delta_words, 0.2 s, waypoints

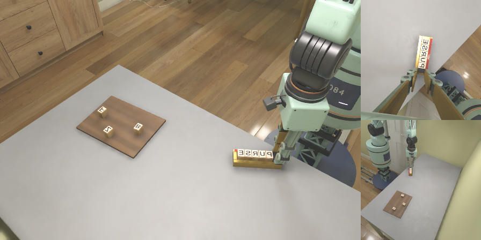R 270 678 488, 0 100 0, 8 0 100, 25. Base. Camera 730, -2 74 67, 100 2 0

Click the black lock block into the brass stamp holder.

R down 10 tipaway 0 close 13 B500500500
